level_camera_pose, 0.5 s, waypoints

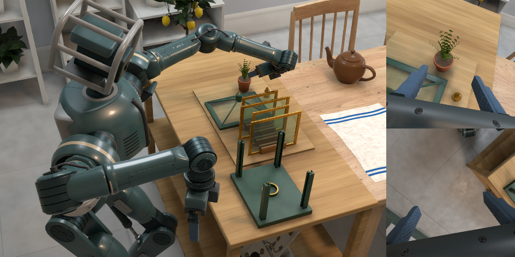R 14 986 811, 0 100 0, 19 0 98, 110. L 262 1183 1702, -36 68 64, 87 1 49, 78. Base. Camera 1321, 0 66 75, 100 0 0
R503747453500600500519500598110 L565796675464568564587501549078 B500500500

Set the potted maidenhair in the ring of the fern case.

L557811684452568555576501566078
